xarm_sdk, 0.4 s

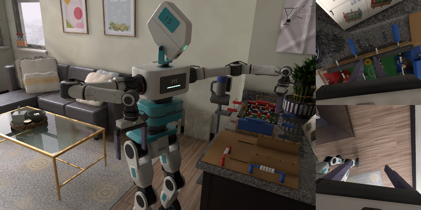R 287 -389 78, 0 0 -100, 0 -100 0, 128. L 501 605 113, 0 0 -100, 22 -97 0, 35. Base. Camera 1098 -936 655, -71 62 -34, 65 76 2
right.set_servo_cartesian([287.3, -389.3, 77.8, 180.0, 0.0, 0.0])
right.set_gripper_position(850)
left.set_servo_cartesian([501.0, 604.7, 112.7, 179.9, 0.1, 12.9])
left.set_gripper_position(234)
base.move(0.0, 0.0, 0.0)

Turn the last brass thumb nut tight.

right.set_servo_cartesian([287.3, -389.0, 78.0, 180.0, 0.0, 0.0])
left.set_servo_cartesian([500.7, 605.3, 112.7, 179.8, 0.2, 62.9])
